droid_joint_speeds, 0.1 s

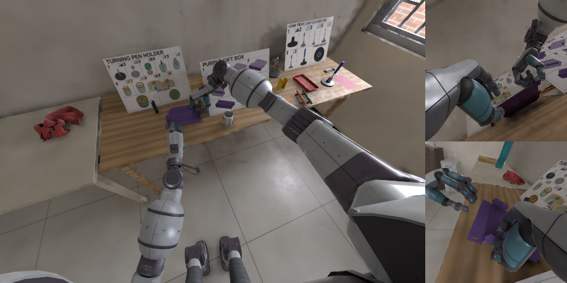R joints 74 24 -56 67 97 -78 -46, 739 -22 72, -33 12 -94, 15 99 7, 0, tips 24 48 132, 28 66 134, 8 55 80. L joints 5 7 -18 116 -90 -19 88, 622 91 88, 88 -1 -47, -47 0 -88, 28, tips 22 -34 153, 30 -82 154, 6 -82 155. Torso joints 496. Base. Camera 174 -11 669, 53 -8 -85, -16 -99 0

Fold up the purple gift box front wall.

[0.00, 0.00, 0.00, 0.00, 0.00, 0.00, 0.00, 1.00, 0.000, 0.000, 0.000, 0.000, 0.000, 0.000, 0.000, 0.000, 0.000, 0.08, -0.10, 0.05, -0.03, 0.64, -0.04, -0.53, 0.78, -0.001, -0.009, 0.000, 0.000, 0.016, -0.005, 0.000, 0.015, 0.000, 0.001, 0.000, 0.000, 0.00]
